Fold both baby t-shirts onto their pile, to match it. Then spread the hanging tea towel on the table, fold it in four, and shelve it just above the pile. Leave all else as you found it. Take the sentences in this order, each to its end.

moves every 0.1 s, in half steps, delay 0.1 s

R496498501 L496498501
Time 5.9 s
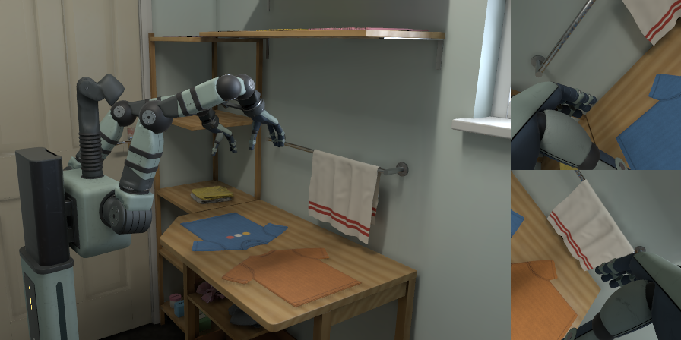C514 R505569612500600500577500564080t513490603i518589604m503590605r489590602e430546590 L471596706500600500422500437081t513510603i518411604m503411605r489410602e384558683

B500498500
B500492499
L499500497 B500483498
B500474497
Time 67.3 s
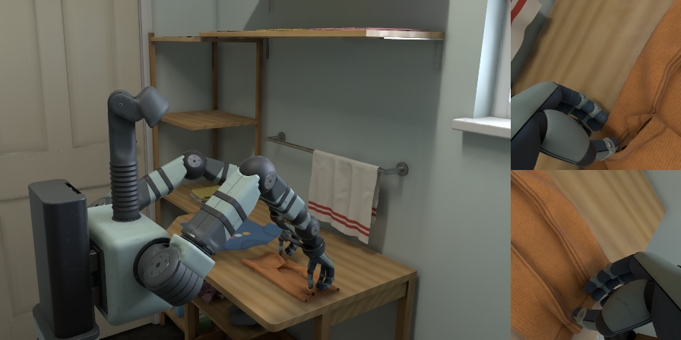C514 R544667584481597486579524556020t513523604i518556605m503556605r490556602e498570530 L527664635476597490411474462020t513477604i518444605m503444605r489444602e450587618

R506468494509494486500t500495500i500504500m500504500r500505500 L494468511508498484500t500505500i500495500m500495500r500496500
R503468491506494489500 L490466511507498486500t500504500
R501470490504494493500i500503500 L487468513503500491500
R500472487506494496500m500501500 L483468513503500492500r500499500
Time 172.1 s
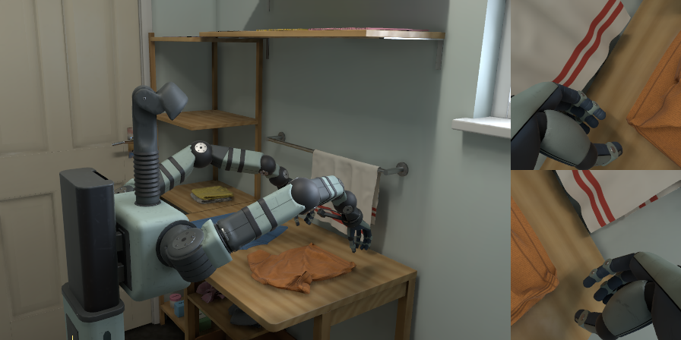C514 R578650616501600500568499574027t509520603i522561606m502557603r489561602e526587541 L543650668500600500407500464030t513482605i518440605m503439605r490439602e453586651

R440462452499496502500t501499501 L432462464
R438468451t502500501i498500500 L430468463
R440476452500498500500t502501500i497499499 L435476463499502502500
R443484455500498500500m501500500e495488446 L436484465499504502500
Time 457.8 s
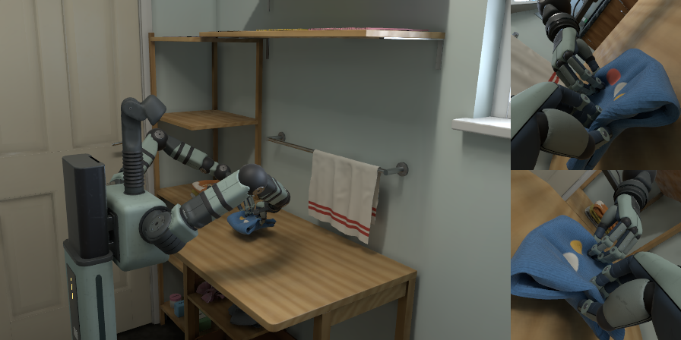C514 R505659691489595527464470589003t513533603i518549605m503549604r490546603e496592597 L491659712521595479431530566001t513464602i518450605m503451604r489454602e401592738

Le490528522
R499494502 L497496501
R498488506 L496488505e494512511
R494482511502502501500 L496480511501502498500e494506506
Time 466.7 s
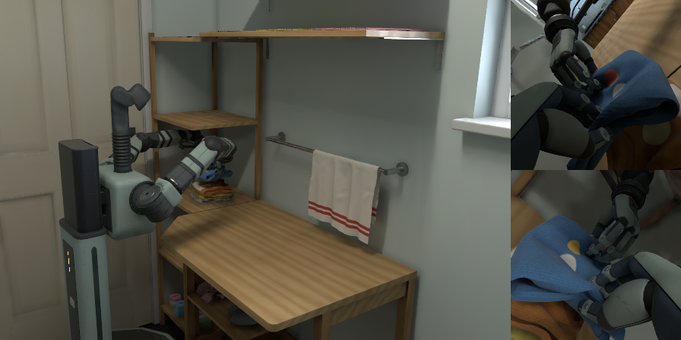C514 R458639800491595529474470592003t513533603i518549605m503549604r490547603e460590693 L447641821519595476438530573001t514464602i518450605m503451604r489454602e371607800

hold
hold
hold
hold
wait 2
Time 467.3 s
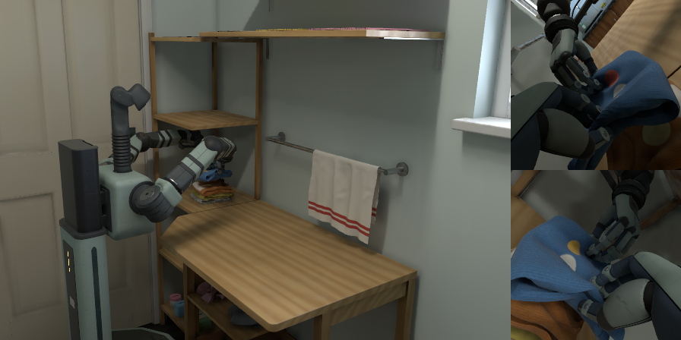C514 R458640800491595529473470592003t513533603i518549605m503549604r490547603e460590694 L447641821519595477438530573001t514464602i518450605m503451604r489454602e371607800

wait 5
R499502496 L497502503e510502497
R501504498500502500500 L495506509
R500508500 L496508507500502500500
R499510502 L496510505
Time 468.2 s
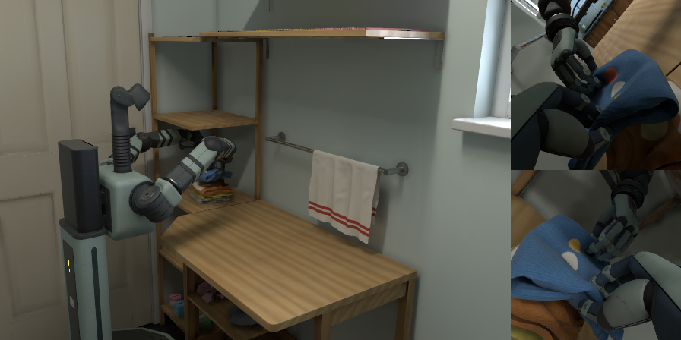C514 R458640800491595529474470592003t513533603i518549605m503549604r490547603e460590694 L446641823519595476438530572001t514464602i518450605m503451604r489454602e372607800

R497514501500502500500 L498512506502502501500
R497514503 L499514504
R497514503 L497516501500502500500
R497514501 L497514501
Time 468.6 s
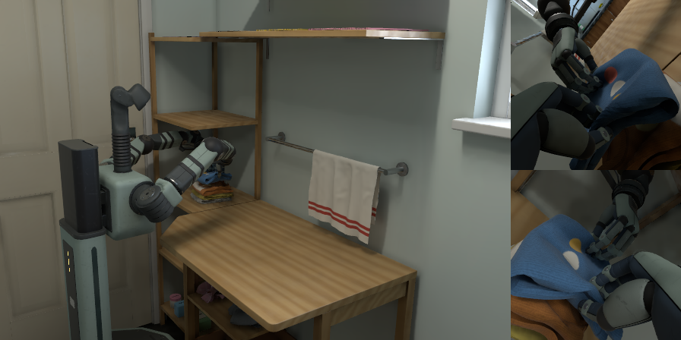C514 R458644801491595528475470592003t513533603i518549605m503549604r490547603e459592695 L446645825518595477439530574001t514464602i518450605m503451604r489454602e374610800

R498516499 L498516499
R499518497 L499518496
R499520496 L499518496
R499518496 L497518497
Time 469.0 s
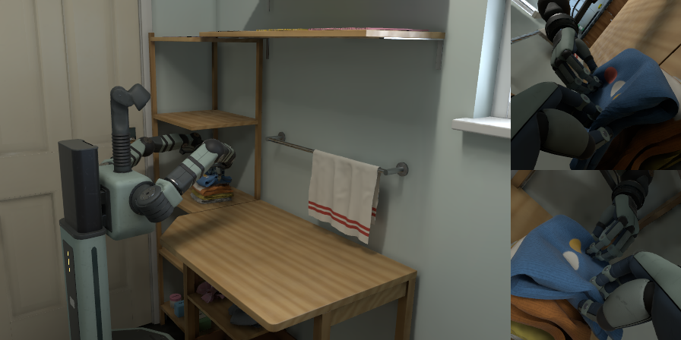C514 R458647802491595528475470592003t513533603i518549605m503549604r490547603e460593696 L446649825518595476440530574001t514464602i518450605m503451604r489454602e375612801

R501510498 L497510497
R501504498
L499498496
R499498496
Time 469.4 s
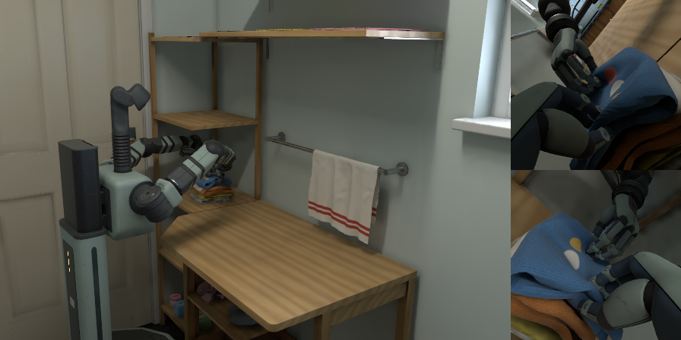C514 R458650802491595528475470592003t513533603i518549605m503549604r490547603e460595697 L446651825518595476440530574001t514464602i518450605m503451604r489454602e375613801

hold
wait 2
R499502496 L498502495
R499508496 L498506495
R499510497 L497510497
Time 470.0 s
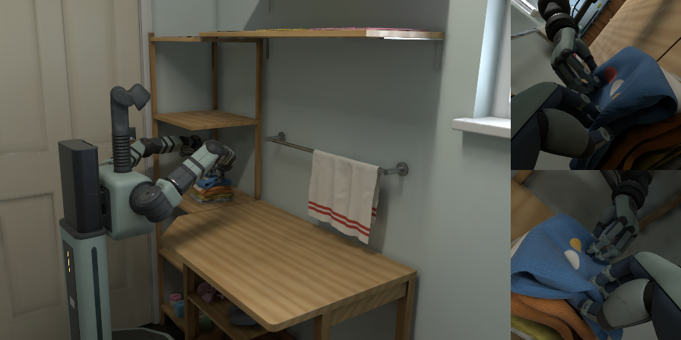C514 R458650802491595528475470592003t513533603i518549605m503549604r490547603e460595697 L446652825518595476440530574001t514464602i518450605m503451604r489454602e375613801

R499510497 L499510497
R499510497 L499510496
R499510496 L500508494
R499508496 L498510495
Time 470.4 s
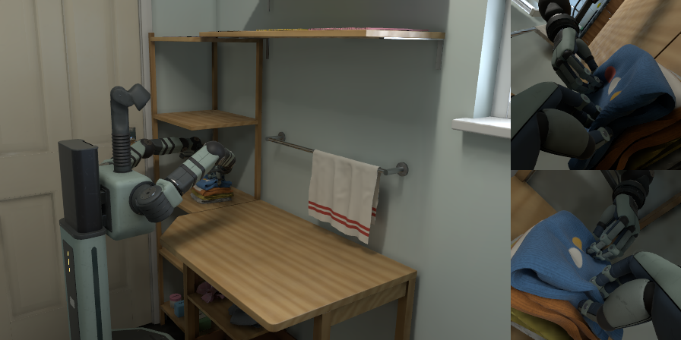C514 R458653802491595528475470592003t513533603i518549605m503549604r490547603e461596697 L446654825518595476440530574001t514464602i518450605m503451604r489454602e375614801

R499510496 L497510497
R499510497 L497510497
R499510497 L499510496
R499510497 L499510496
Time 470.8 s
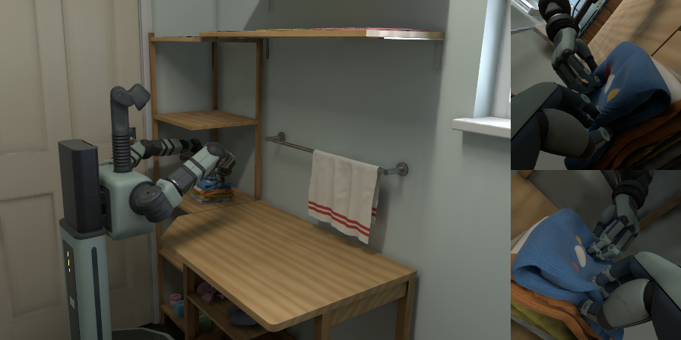C514 R458655802491595529475470592003t513533603i518549605m503549604r490547603e461597697 L446656825519595476440530574001t514464602i518450605m503451604r489454602e374615802

R499512496 L499510496
R501512496 L499510496
R501510498 L498510495
R499506497
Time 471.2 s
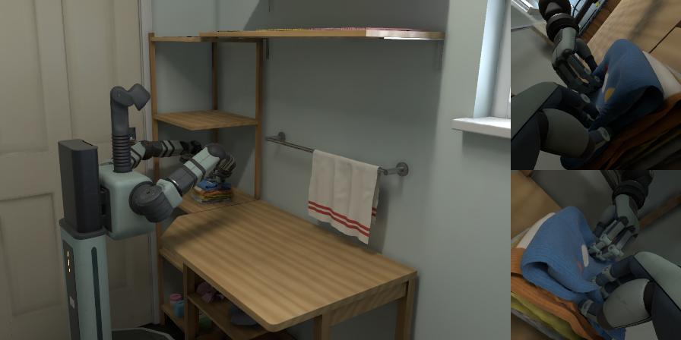C514 R458657802491595529475470592003t513533603i518549605m503549604r490547603e461598698 L446658825519595476440530574001t514464602i518450605m503451604r489454602e375616802

hold
R501498498 L499498496
R501498498
hold
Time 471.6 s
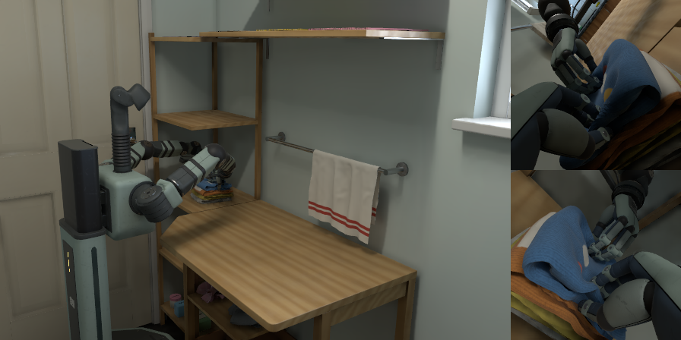C514 R458658802491595529475470592003t513533603i518549605m503549604r490547603e461598698 L446659825519595476440530574001t514464602i518450605m503451604r489454602e374616802

L499500497
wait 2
R501498496 L499498497502500501500
R502498494499502497500t502517493i499488496 Lt501486494i499511496
R500498494t502512495i499491497m500497499r500500499 L497496497504500501500t501491496i499509497m501504498r500499500
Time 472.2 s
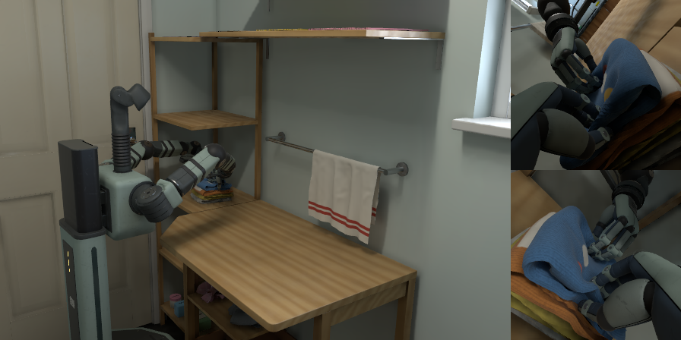C514 R458658802491595529475470592003t513533603i518549605m503549604r490547603e461598698 L446659825518595477440530574001t514464602i518450605m503451604r489454602e374616802

R500496494t501502499i500498499m500500501r500503500 L496496499t500501500i499503499m501500500r500496500
R502496494498500499500t500493501i500504500m500504501r500507500 Lt499510502i499497500m500496501r500492500
R502496494t500494501i501502500m500502500r500504500 L498498499502500501500i499499500m500498500r500495500
R500496494496500499500t500490501i500505500m500505500r500506499 L496496501504500501500t499512502i500495500m499495500r500493500
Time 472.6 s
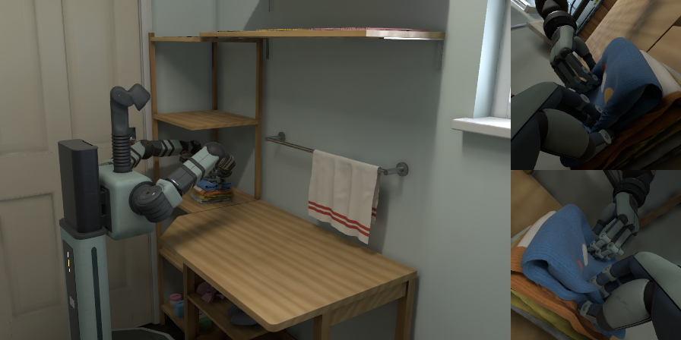C514 R458657801493596527475472593009t513530604i517552605m503552605r490551603e461597698 L446659826518596478439528574008t513469603i518449605m504448605r489449602e374616802

R501496492496500499500t500496501i500502500m500503500r500502500 L496494501505500504500t500505501i500497500m500497500r500498500
R501496492496500499500t500495500i500506500m500506500r500505500 L496496499505500504500t500505500i500494500m500494500r500495500
R501496492496500499500t500499500i500503500m500502500r500502500 L496496499503500503500t500501500i500497500m500497500r500498500
R501496492494500498500t500496500i500506500m500504500r500505500 L494496500503500503500t500504500i500495500m500494500r500495500
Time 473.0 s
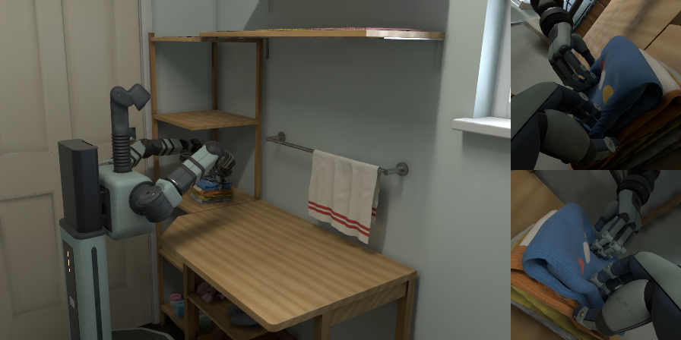C514 R458657800493597525475475593021t512523604i518557605m503556605r489556602e460596697 L445658827516597481439525575021t513477604i518443605m503443605r489444602e374614801

Rt500498500i500503500m500501500r500502500 L493496502505500504500t500502500i500499500m500498500r500498500
R500496494496500499500t500495500i500506500m500504500r500505500 L496496501t500505500i500497500m500497500r500495500
R501496492496500499500t500493500i500505500m500505500r500506500 L496494501504500501500t500506500i500496500m500496500r500495500
R501492492496500499500t500494500i500503500m500505500r500505500 L496494501504500501500i500495500m500497500
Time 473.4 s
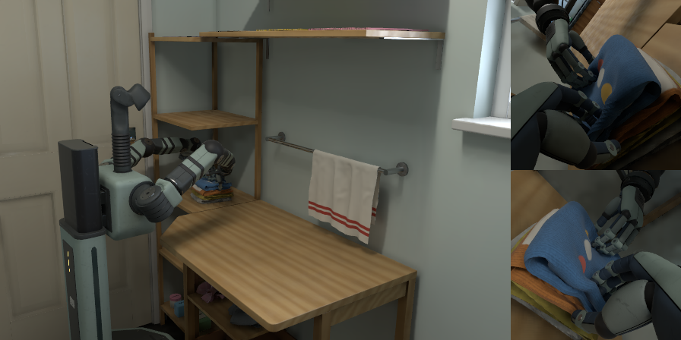C514 R459656799495598521475478594029t512520604i518562605m503560605r489560602e459595697 L444658828514598483438522576028t512480604i518440605m503439605r489440602e375613801

R501490492 L496490501i500497500
R501488492i500499500 L496486499501500503500t500502500
R501486492498500499500 L496484499
R501482492 L496482499502500501500
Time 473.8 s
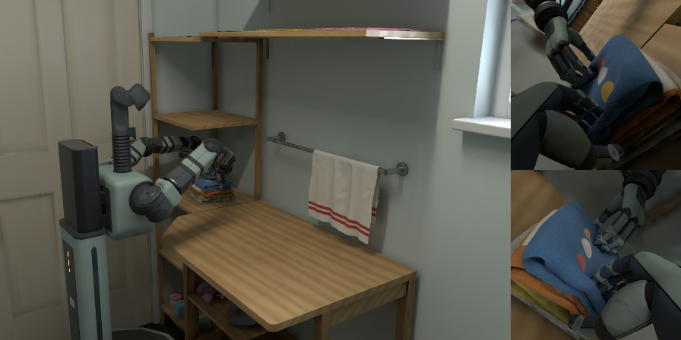C514 R459655797495598520475480595036t512515604i518564605m503564605r489564602e459593697 L443656829512598484438520576036t512485604i518436605m503436605r489436602e375612801

R500480494 L496482499
R498480495 L495482496
R498480495 L496482492
R496480494 L494480492
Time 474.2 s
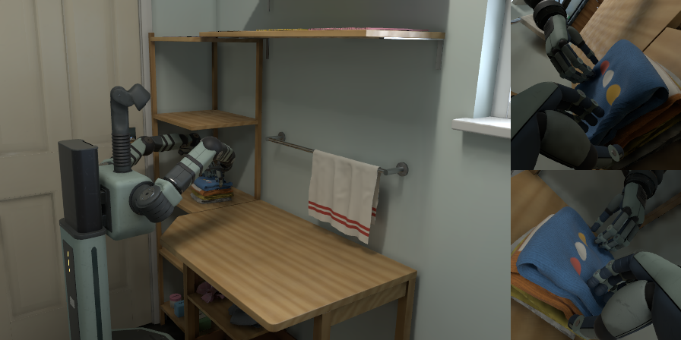C514 R459651797495598519475480595036t512515604i518564605m503564605r489564602e458591696 L443652829513598485438520576036t512485604i518436605m503436605r489436602e375611800

R493480496502500501500 L492478491
R491478495 L491476489
R489476494 L492476487498500499500
R487476494502500501500 L493474485
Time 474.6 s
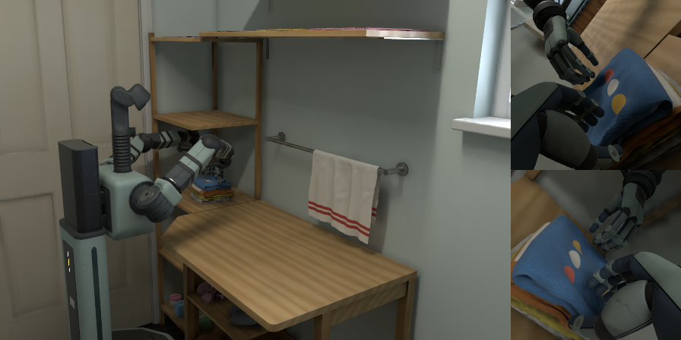C514 R457647796495598520475480595036t512515604i518564605m503564605r489564602e457589694 L442648828513598485438520576036t512485604i518436605m503436605r489436602e373608800

R489476496 L493476485
R492484497 L493484489
R497494497
hold
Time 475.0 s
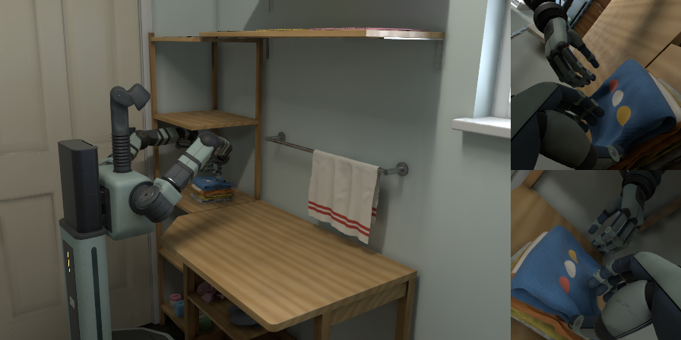C514 R455643796495598520475479594036t512515604i518564605m503564605r489564602e456586693 L440644826513598484438520576036t512485604i518436605m503436605r489436602e370604800

hold
hold
B500496500
L499498496 B499488499
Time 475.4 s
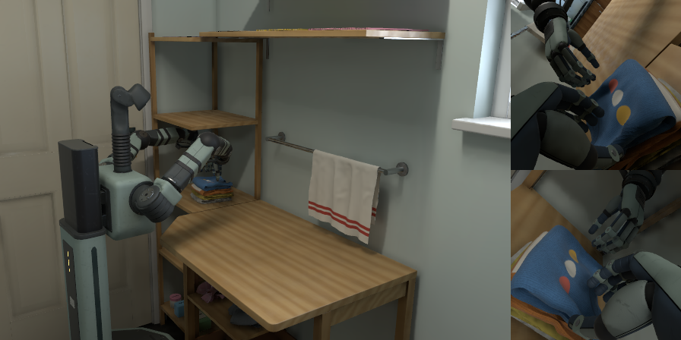C514 R456643796495598520475479594036t512515604i518564605m503564605r489564602e456586693 L440644826513598484438520576036t512485604i518436605m503436605r489436602e370604800

B498478498
B498469497
B498462497
B497455497
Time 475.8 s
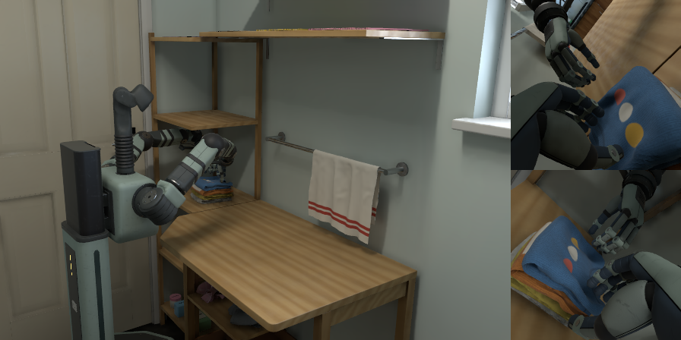C514 R462643787495598520475479595036t512515604i518564605m503564605r489564602e461586686 L447644817513598484439520576036t512485604i518436605m503436605r489436602e375604793

B496448496
B496441496
B496437495
B495433495
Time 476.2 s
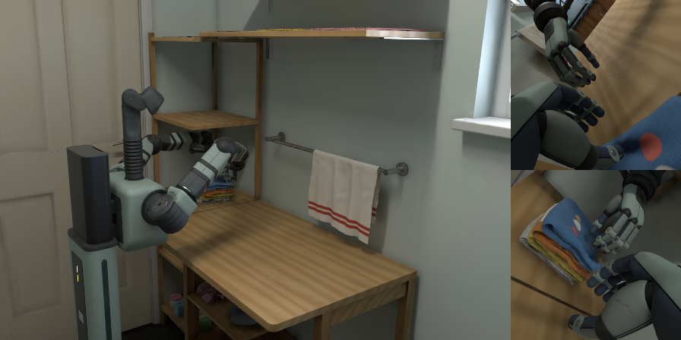C514 R476643767495598520476479595036t512515604i518564605m503564605r489564602e473586667 L461644797513598484440520577036t512485604i518436605m503436605r489436602e389604775

B495430494
B495429495
B495429494
B495429494
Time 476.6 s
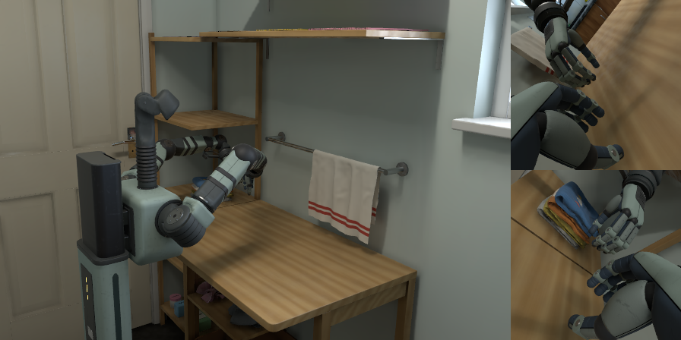C514 R494643740495598521478479595036t512515604i518564605m503564605r489564602e489586641 L480644771512598484441520578036t512485604i518436605m503436605r489436602e406604750

B495431495
R499498497 B495434495
B496438495
B496443496
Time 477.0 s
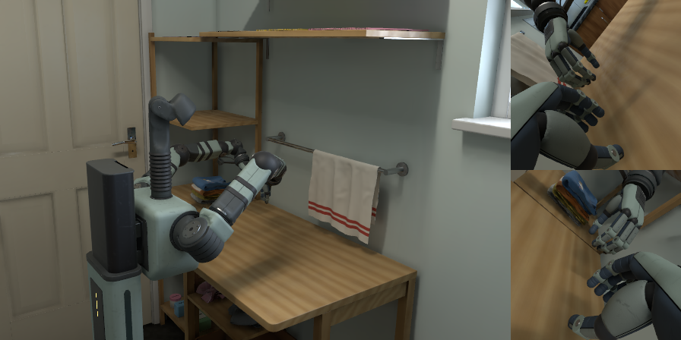C514 R511643714496598521480479596036t512515604i518564605m503564605r489564602e505586615 L497644745512598484442520579036t512485604i518436605m503436605r489436602e424604725

B497450496
B497457496
B498464497
B498472498
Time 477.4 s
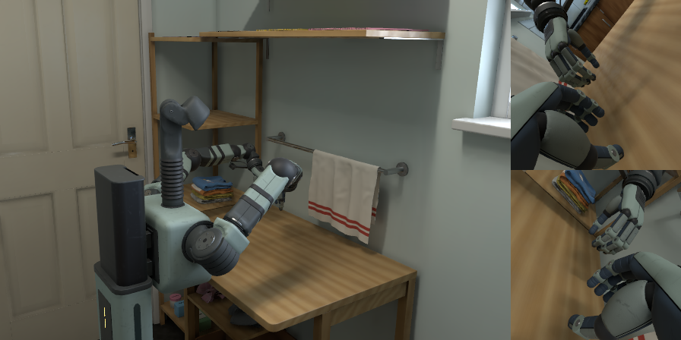C514 R523643695496598521481479596036t512515604i518564605m503564605r489564602e516587595 L510644726512598484443520580036t512485604i518436605m503436605r489436602e437604706

B498480499
B499489499
hold
hold
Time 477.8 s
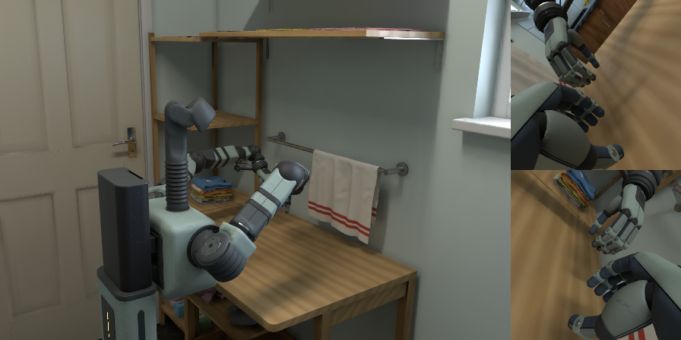C514 R527643688496598521481479596036t512515604i518564605m503564605r489564602e521587586 L514644719512598484443520580036t512485604i518436605m503436605r489436602e442604698

hold
hold
hold
R508496484502504505500 L501496496496494501500r500499500
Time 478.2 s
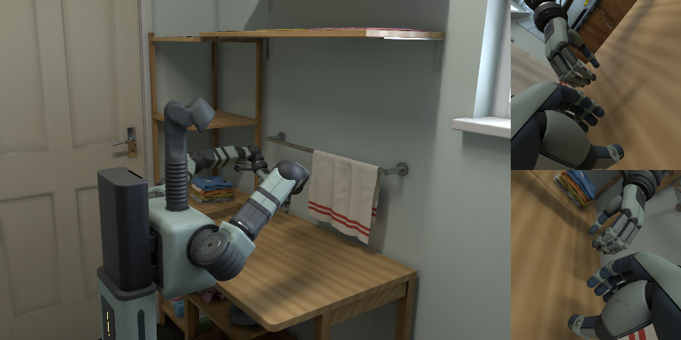C514 R527643689496598521481479596036t512515604i518564605m503564605r489564602e521587587 L514644720512598483443520580036t512485604i518436605m503436605r489436602e442604698

R515494474503510510500t500499500i500501500r500501500 L501496498491488501500t500501500m500499500
R522494467504512512500 L502496501490486503500
R523494464504512512500m500501500r500502500 L503494499489486502500i500499500r501499500
R526494460504514512500i500501500r500501500 L503496499486484504500m500499500
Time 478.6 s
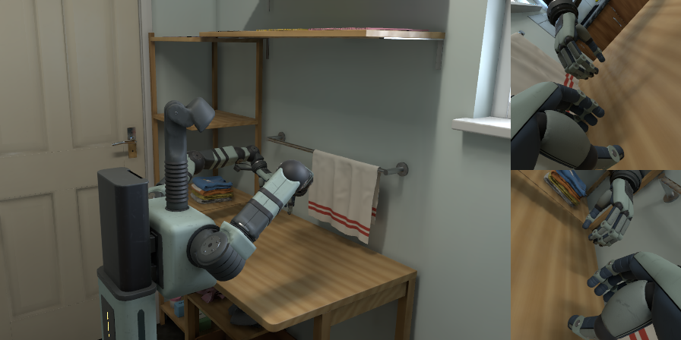C514 R530642684491597523489476596037t512514604i518564605m503564605r489565602e524585582 L515644720512597478437524574037t512486604i518436605m503436605r489436602e441605699

R526494460504516514500t500498500i500501500m500502500r500501500 L504496501486480504500t500501500m500499500r500499500
R527494458505516516500r500501500 L504496501486480504500r500499500
R529494457505516516500i500501500 L504496499484480503500t500502500i500499500m500499500r500499500
R532494456507518517500i500501500r500501500 L506496500484478505500r500499500
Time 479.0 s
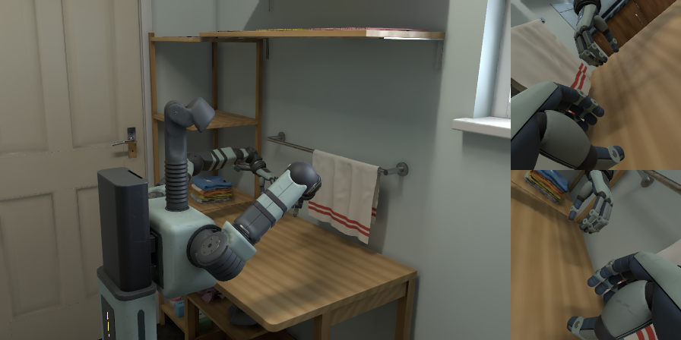C514 R536641676483595528503472596040t512513604i518565605m503566605r489566602e529584573 L516643721513594470427530561039t512486604i518435605m503435605r490435602e440607700

R535494455507520517500t501499500i500502500m500501500r500502500 L508496501484476505500i500499500m500499500r500499500
R535494453506520519500 L508494501484476505500i500499500m500499500r500499500
R535496453506520519500t500499500m500501500 L506496500482476504500t500501500i500499500m500499500r500498500
R537498454506520519500t500498500i500501500m500501500r500501500 L509496499482476504500i500499500m500499500
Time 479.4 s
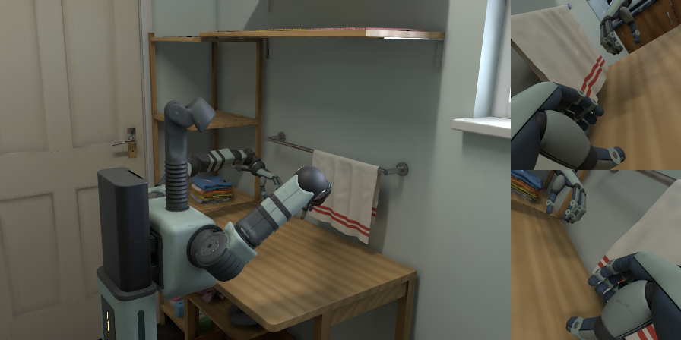C514 R543640667476590535520469593042t513512604i518567605m503567605r489568602e534585562 L518642721515590460417534544041t512488604i518434605m503434605r490434602e437608701

R540498452506522521500i500501500m500501500r500501500 L508498501480474504500t501502500i500498500m500499500
R539498454507522522500t500498500i500502500m500502500r500502500 L509498499479474506500m500499500r500499500
R539498454507522522500r500501500 L509498499479472506500m500499500r500499500
R539500454507522522500t500498500i500502500m500502500r500502500 L511496499479472506500t500501500i500499500m500499500
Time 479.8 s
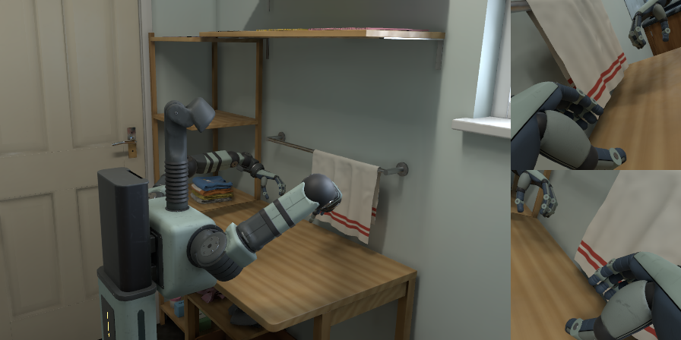C514 R551639658469584544539469587045t513510604i518568605m503568605r489569602e538587551 L520642721521584450409535522044t513489604i518432605m503433605r490432602e434610703

R539500454507524522500r500501500 L511498499479472506500t500501500i500499500m500498500r500499500
R539500454507524522500t500498500i500502500m500502500r500502500e514524454 L513498500479472506500t500501500r500499500
R540500457507524522500e513526456 L513498500479470506500t500501500i500499500r500499500
R542502457506522521500 L513498500479470506500t500502500i500499500m500499500r500498500
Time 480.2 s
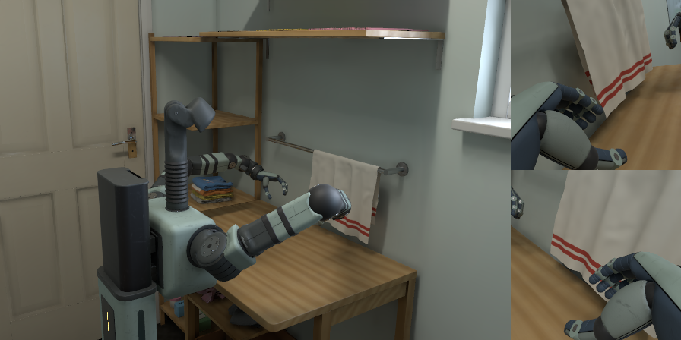C514 R560639649464576554558473577049t512509604i518570605m503570605r489570602e540591540 L523642722529577442406533497046t513490604i518431605m503431605r490431602e429612704

R544502458506520519500 L513500500479472506500i500499500m500499500
R548504457507518517500 L513500500480472504500i500498500
R551506456505518516500 L513500498480474504500m500499500r500499500
R552506459505518516500 L513500498484478503500i500499500
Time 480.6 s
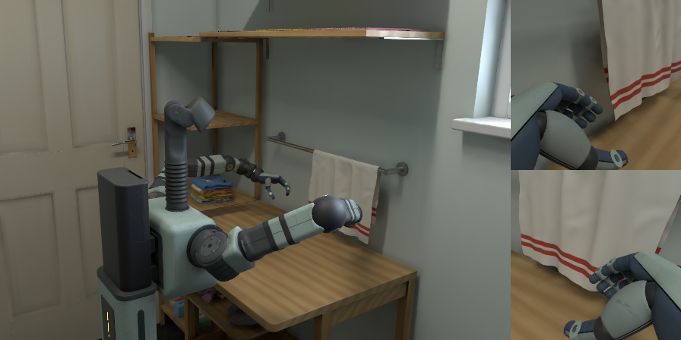C514 R570640641462568563572479566050t512508604i518571605m503571605r489571602e542595532 L526641722539568438408527472049t513492604i518430605m503430605r490429602e425614705

R553508461507518517500 L515500499486482504500
R555510464507518517500 L516500497489484502500
R553510468505518516500 L518500496490486503500
R549510474505518516500 L518502498490486503500
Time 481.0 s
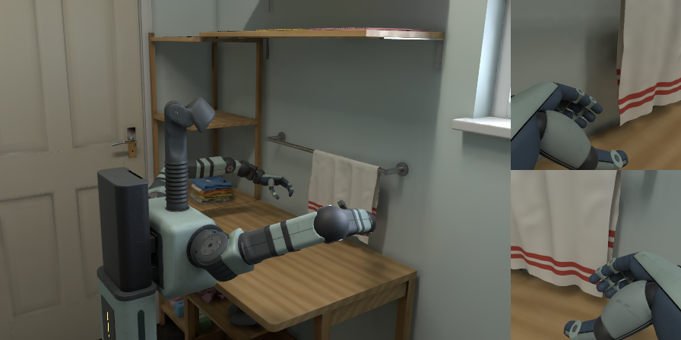C514 R580641634463561570581485556050t512508604i518571605m503571605r489571602e543600527 L530642722544563437411521459050t513492604i518429605m503430605r489429602e424616705

R544510481505518516500 L518504498489486502500
R540508488505518516500 L518504496489486502500
R534508493506518515500 L519502494491486501500
R525508500504514512500 L519502494491488501500
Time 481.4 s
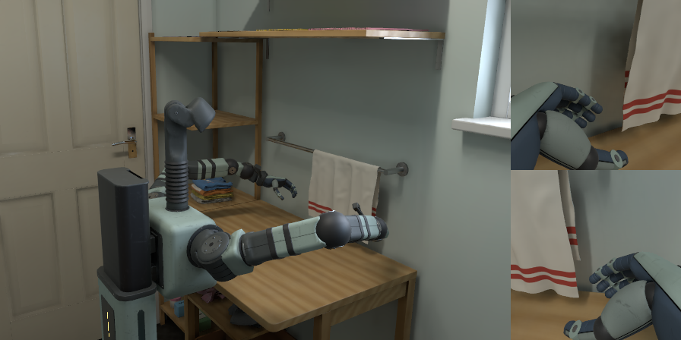C514 R592643630465553577590496544050t512508604i518571605m503571605r489571602e544603526 L535642721550559437416515447050t513492604i518429605m503430605r489429602e425616706

R521508505504510508500 L519504494491488501500
R518506510502506505500 L518504496490488503500
R515506512 L518504496490488503500
R513504513 L518502496493488502500
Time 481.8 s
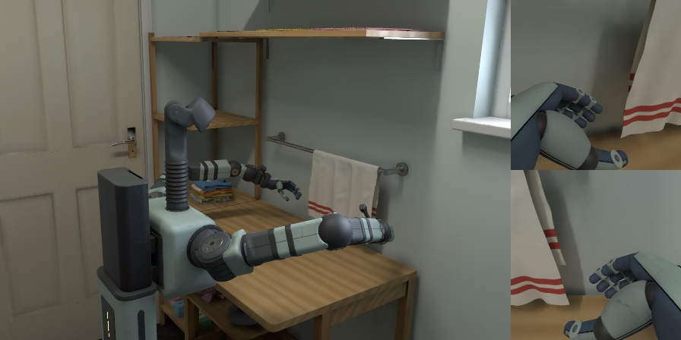C514 R597645632467549580593500538050t512508604i518571605m503571605r489571602e545605529 L539643721555555437421510439050t513492604i518429605m503430605r489429602e427617705

R513506513 L517504493493490502500
R512504515 L515504493493490502500
R510504514 L515504494493490502500
R506504515 L514502496493490502500
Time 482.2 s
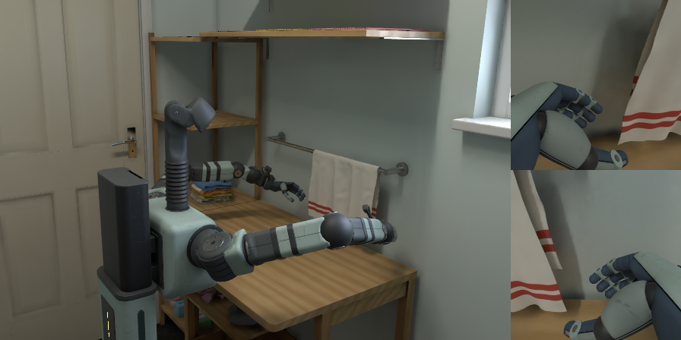C514 R600647635467549580593500538050t512508604i518571605m503571605r489571602e547607533 L543645720559553439426505433050t513492604i518429605m503430605r489429602e429617705

R506504515 L514502496493492502500
R506504515 L513502494494492500500
R504502514 L512502496496494501500e515512499
hold
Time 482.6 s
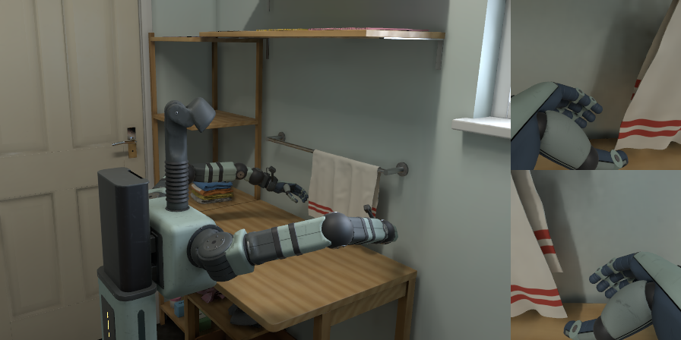C514 R601648639467549580593500538050t512508604i518571605m503571605r489571602e548608537 L547645719562550440430501429050t513492604i518429605m503430605r489429602e431618705

R497500501 L501500498500498500500
hold
hold
hold
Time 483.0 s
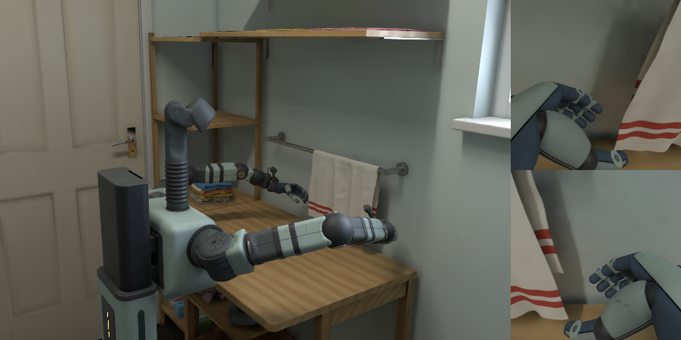C514 R601648639467549581593500538050t512508604i518571605m503571605r489571602e548608538 L547646719563550440431500428050t513492604i518429605m503430605r489429602e432619705

hold
R498498499 L498498499
L497498501
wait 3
R496502505 L501504496
R494508513 L506508494
